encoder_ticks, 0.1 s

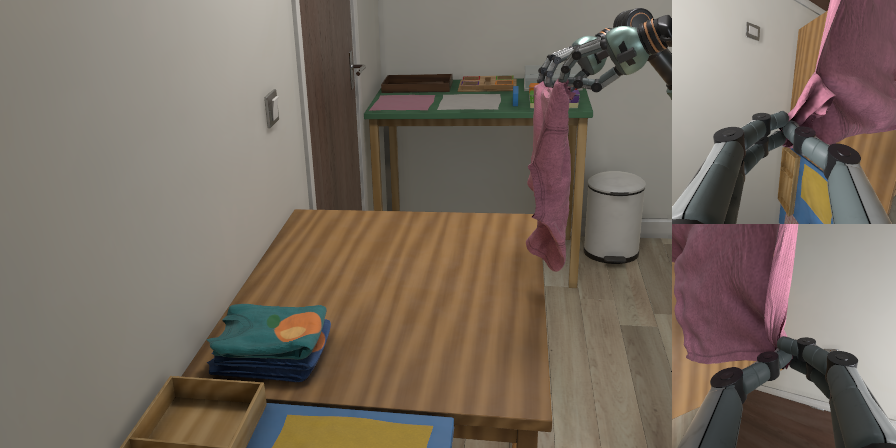R joints 21 -4 120 14 -82 -5, 630 -156 424, 83 30 -48, 50 0 87, 0, tips 0 -1 142, 12 2 143, -12 12 147. L joints 33 -6 120 12 -94 -2, 632 147 507, 83 -29 -48, -50 0 -86, 0, tips 0 7 146, 12 -3 146, -12 -5 146. Torso joints 851. Base. Camera 863 1649 861, 14 -91 -39, -99 -13 -7
2287,1997,3408,2207,1120,1991,0,0,-1,142,12,2,143,-12,12,147,2428,1979,3417,2181,973,2029,0,0,7,146,12,-3,146,-12,-5,146,851,0,0,2048

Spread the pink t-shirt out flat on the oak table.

2289,1995,3404,2204,1121,1989,0,0,15,133,12,-6,139,-12,-7,138,2429,1983,3413,2185,976,2031,0,0,-18,132,12,14,137,-12,12,137,851,-27,-21,2048
